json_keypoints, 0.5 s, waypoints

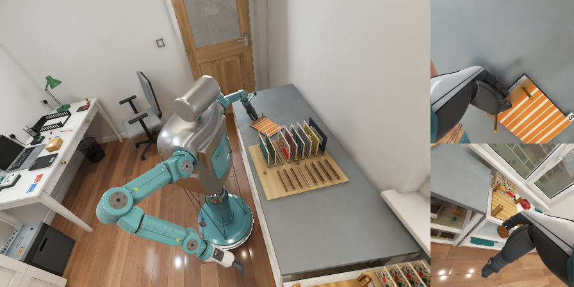R 323 -467 163, 0 0 -100, 100 0 0, 96, tips 15 -12 123, 21 106 124, 4 106 125. L 160 607 35, 72 -48 -51, 38 -35 86, 13, tips 15 -32 124, 21 -60 125, 4 -60 126. Base. Camera 549 -661 1076, -40 61 -68, 91 37 -20
{"right": {"points": [322.6, -467.0, 282.8, 264.7, -466.9, 162.7, 380.7, -466.8, 162.8], "thumb": [15.0, -12.0, 123.1], "index": [21.2, 105.6, 124.3], "middle": [4.0, 106.3, 125.3]}, "left": {"points": [74.0, 664.1, 96.1, 166.3, 601.2, 49.1, 153.9, 612.8, 20.8], "thumb": [14.6, -32.3, 124.1], "index": [21.2, -60.5, 125.4], "middle": [3.7, -60.1, 125.6]}, "base": [0.0, 0.0, 0.000]}

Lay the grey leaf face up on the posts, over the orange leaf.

{"right": {"points": [322.4, -466.8, 282.9, 264.6, -466.8, 162.9, 380.6, -466.7, 163.0]}, "left": {"points": [45.8, 683.8, 112.8, 138.1, 620.9, 65.9, 125.8, 632.3, 37.9], "thumb": [14.6, -33.3, 124.2], "index": [21.1, -60.2, 125.5], "middle": [3.7, -59.8, 125.7]}, "base": [-0.1, 0.2, 0.000]}
